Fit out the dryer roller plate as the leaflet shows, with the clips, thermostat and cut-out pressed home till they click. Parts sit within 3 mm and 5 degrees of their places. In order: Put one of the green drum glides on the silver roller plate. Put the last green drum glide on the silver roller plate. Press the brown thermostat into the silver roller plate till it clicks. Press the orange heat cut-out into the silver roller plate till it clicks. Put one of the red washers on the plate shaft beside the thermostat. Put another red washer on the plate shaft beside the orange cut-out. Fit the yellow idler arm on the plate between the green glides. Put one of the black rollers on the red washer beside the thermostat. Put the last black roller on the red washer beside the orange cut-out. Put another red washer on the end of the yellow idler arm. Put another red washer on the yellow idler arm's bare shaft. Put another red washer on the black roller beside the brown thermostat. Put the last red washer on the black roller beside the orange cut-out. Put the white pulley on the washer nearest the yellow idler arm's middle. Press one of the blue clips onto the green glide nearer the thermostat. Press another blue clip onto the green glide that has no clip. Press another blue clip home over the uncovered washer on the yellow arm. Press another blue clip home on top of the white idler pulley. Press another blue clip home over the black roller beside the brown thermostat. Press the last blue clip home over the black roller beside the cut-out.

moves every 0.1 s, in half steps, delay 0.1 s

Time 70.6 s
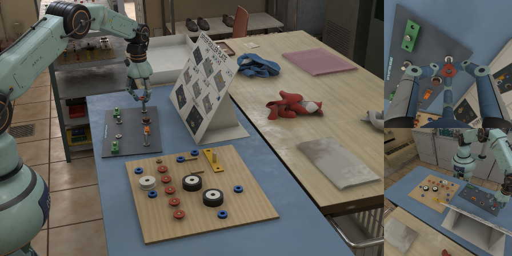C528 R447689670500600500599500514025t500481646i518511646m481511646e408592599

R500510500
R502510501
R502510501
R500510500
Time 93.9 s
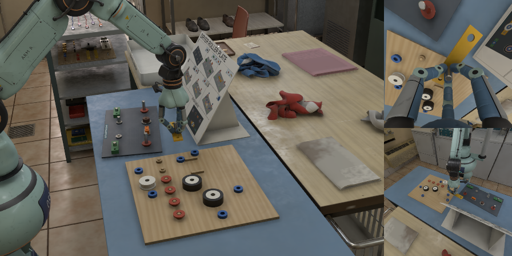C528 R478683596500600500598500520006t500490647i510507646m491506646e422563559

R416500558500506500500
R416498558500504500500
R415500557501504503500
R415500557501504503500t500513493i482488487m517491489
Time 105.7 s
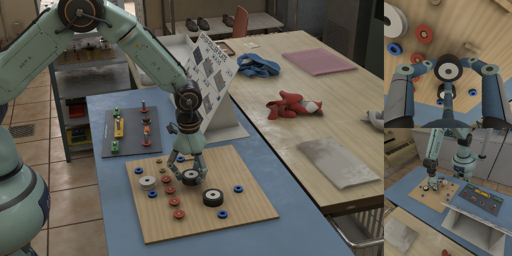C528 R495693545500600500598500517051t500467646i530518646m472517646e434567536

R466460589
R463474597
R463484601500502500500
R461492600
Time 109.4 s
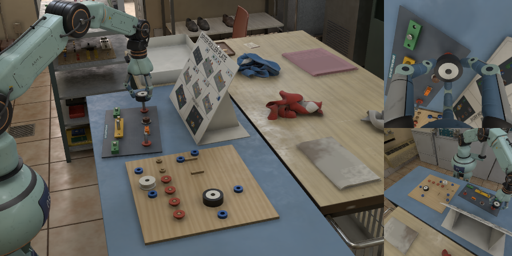C528 R448686670500600500599500514051t500467646i530518646m472517646e408591598

R499512497
R500510500
R502510501i478486491m520486491
R500510500
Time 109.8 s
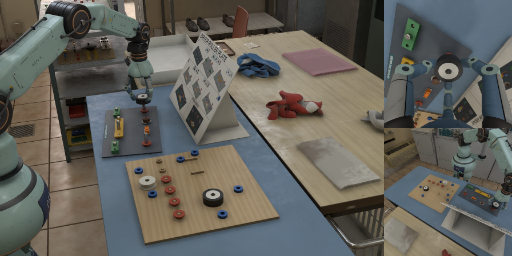C528 R448688670500600500599500514051t500467646i530518646m472517646e409592599

R500510500
R500510500
R500510500
R500510500
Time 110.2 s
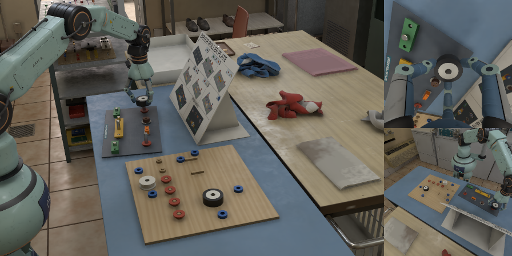C528 R448691670500600500599500514051t500467646i530518646m471516646e409593599

R500510500
R500510500
R500510500
R500512500
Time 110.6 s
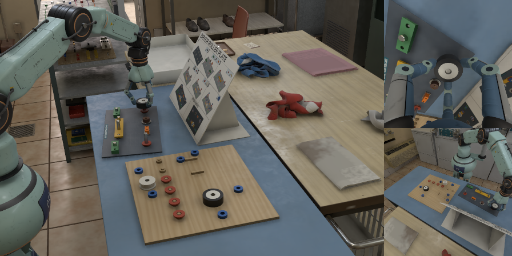C528 R448693670500600500599500514051t500467646i530518646m471516646e409594599

R500512500
R500510500
R500508500
R500510500i479485491
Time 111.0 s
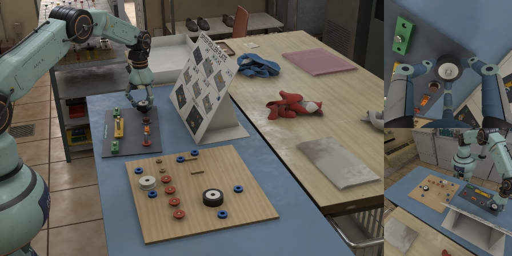C528 R448696670500600500599500514051t500467646i530518646m471516646e409596600

R500508500
hold
hold
Rt500514496i484489494m516489495
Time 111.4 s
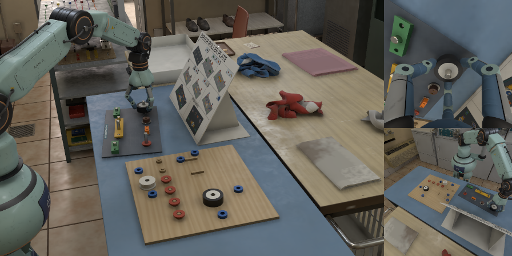C528 R448697670500600500599500514051t500467646i530517646m472516646e409597600

Rt500505499i494496499m505496499
Rt500499500i501500500m499500500
Rt500497500i503502500m498501500
Rt500495500i504502500m496502500
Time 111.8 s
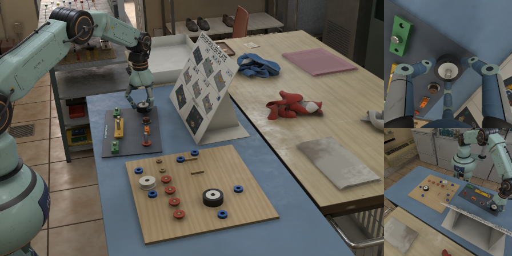C528 R448697670500600500599500514055t500465647i532518647m470517647e409597600

Rt500495500i504503500m495503500
Ri502501500
hold
R500498500
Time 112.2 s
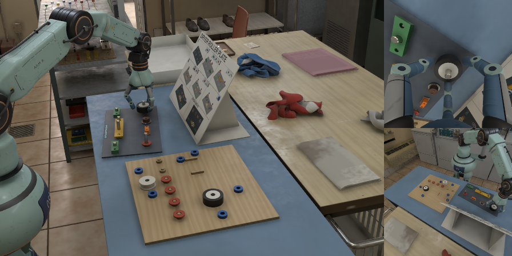C528 R448697670500600500599500514065t500460647i535520647m465520647e409597600

R500482500
R503462495t500499500i501501500m499501500
R512448470
R523444444t500499500
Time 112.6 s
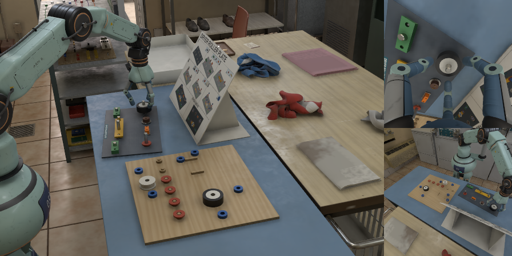C528 R448692668500600500599500514066t500459647i535520647m465520647e409594599

R534454420
R541474408
R544488403
R544494398
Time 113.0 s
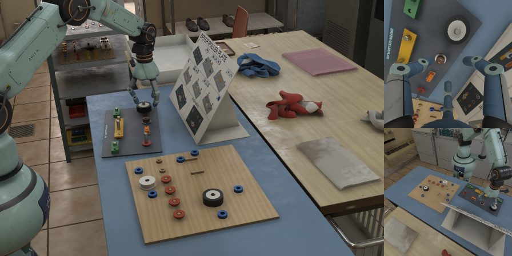C528 R456683651500600501599500514067t500459647i536521647m464521647e412579589

R544498398
R543500400
R543500400
R543500400498498499500
